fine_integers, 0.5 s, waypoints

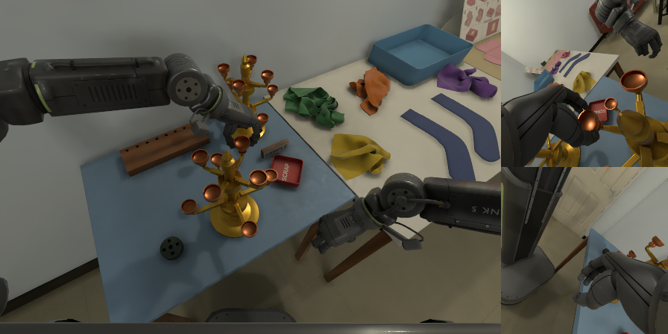R 293 -182 129, 0 0 -100, -26 97 0, 20, tips 13 23 105, 20 56 105, 5 56 106, -8 34 55, -18 33 50. L 494 18 259, 0 1 -100, -29 96 1, 32, tips 13 -15 104, 20 -59 105, 6 -60 105, -8 -36 47, -18 -35 43. Base. Head 0 54. Camera 127 -1 674, 58 0 -81, 0 -100 0
29318,-18157,12932,-4143,31099,2,2019,1282,2318,10471,1999,5593,10544,485,5601,10553,-809,3399,5504,-1808,3285,4976,49359,1774,25870,4542,-31061,-85,3214,1344,-1459,10438,1974,-5892,10523,555,-5974,10515,-844,-3614,4682,-1835,-3504,4254,0,0,0,9,9496

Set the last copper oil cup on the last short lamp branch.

29320,-18149,12932,-4143,31102,-5,2073,1299,2325,10473,1998,5599,10543,483,5607,10550,-809,3393,5479,-1788,3288,4982,49335,2114,25163,4545,-31061,-78,1716,1433,-2792,10211,1883,-5226,10368,538,-5394,10340,-854,-3636,4674,-1786,-3455,4297,23,2,0,35,9493
